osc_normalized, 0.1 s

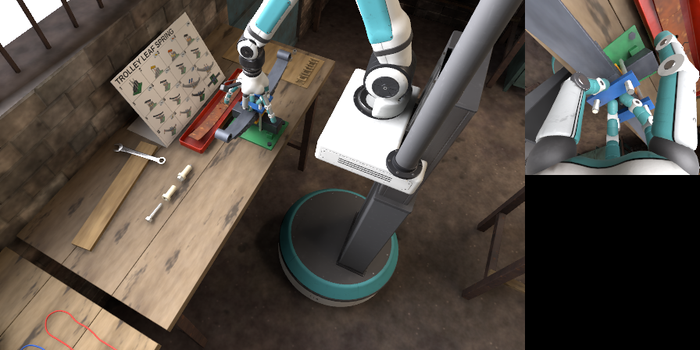R 454 35 1006, 1 -1 -100, -2 -100 1, 24, tips 0 -21 146, 89 -28 145, 11 16 146, -11 16 146, -95 -31 143. Base. Camera 34 795 1923, 24 -47 -85, -89 -45 0

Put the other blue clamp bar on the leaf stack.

[0.000, 0.000, 0.000, 0.000, 0.000, 0.000, 0.65, 0.000, -0.010, 0.001, 0.012, -0.007, -0.006, 0.009, 0.007, 0.001, -0.008, 0.014, 0.001, 0.000, 0.000, 0.000, 0.000, 0.000, 0.000]
